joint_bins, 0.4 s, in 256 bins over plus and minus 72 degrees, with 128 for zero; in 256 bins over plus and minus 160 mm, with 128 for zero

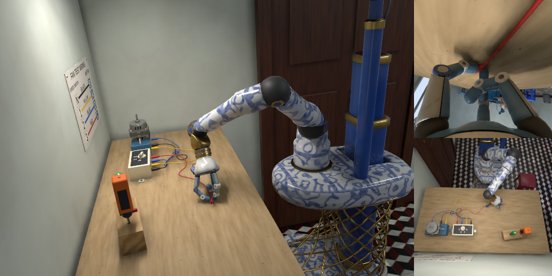R joints -46 50 -63 108 74 83 133, 489 138 11, -7 52 -85, -100 -1 7, 11, tips 0 -18 139, -18 -10 95, 1 2 141. Torso joints 414. Base. Camera 607 1127 664, -11 -91 -39, -98 16 -10

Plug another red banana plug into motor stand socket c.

126 121 124 126 122 131 133 22 128 128 128 128 128 128 128 128 128 128 128 128 128
